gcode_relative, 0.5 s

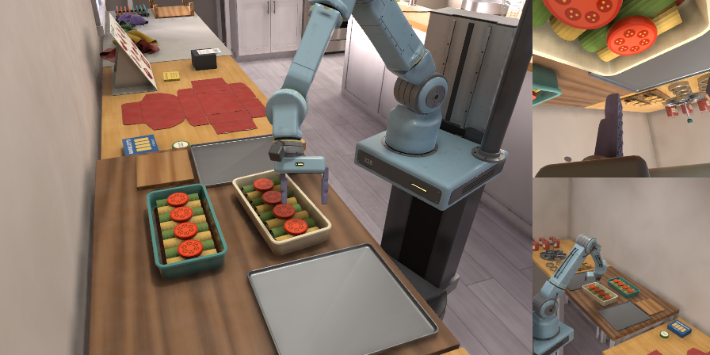R 627 92 108, 37 46 -80, -76 65 2, 72. Camera 1093 632 616, -51 -67 -54, -79 61 0

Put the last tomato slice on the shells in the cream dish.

G91 G1 X-49.3 Y-7.7 Z62.1 A0.0 B0.0 C0.0 S72.0
